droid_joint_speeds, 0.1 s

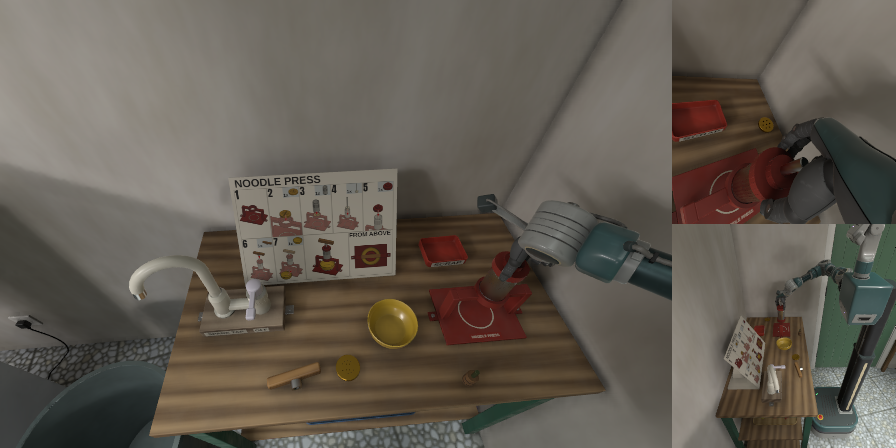R joints 57 83 -73 120 41 -79 96, 453 -397 1027, 0 2 -100, 64 -77 -2, 58, tips 16 7 125, 24 81 126, 7 80 125, -10 42 56, -22 42 51. Torso joints 824. Base. Camera 132 -11 1543, 66 -5 -75, -7 -100 0

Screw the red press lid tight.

[0.01, -0.28, 0.07, -0.15, 0.14, -0.68, 0.79, 0.55, 0.000, 0.000, 0.000, 0.000, 0.000, 0.000, 0.000, 0.000, 0.000, 0.000, 0.000, 0.000, 0.000, 0.000, 0.000, 0.001, 0.000, 0.000, 0.00]
